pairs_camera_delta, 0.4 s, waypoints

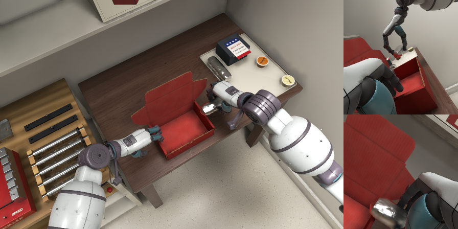R 179 -45 982, -7 29 96, -50 -84 22, 43, tips 22 26 153, 30 90 155, 5 90 154. L -79 121 976, 33 23 91, -70 71 7, 62, tips 21 -17 153, 30 -99 155, 6 -100 154. Base. Camera 1754, -5 -46 -89

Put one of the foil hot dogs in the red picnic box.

R: position x=-150 y=+68 z=-5 rotation rx=+2.2 ry=-0.9 rz=+1.1 grip=-14 thumb thumb_x=+1 thumb_y=+14 thumb_z=-2 index index_x=+0 index_y=-9 index_z=-1 middle middle_x=+0 middle_y=-5 middle_z=-1 | L: position x=+0 y=+0 z=+0 grip=+1 thumb thumb_x=+0 thumb_y=+0 thumb_z=+0 index index_x=+0 index_y=+0 index_z=+0 middle middle_x=+0 middle_y=+0 middle_z=+0 | base forward=+0 left=+0 turn_left=+0.0
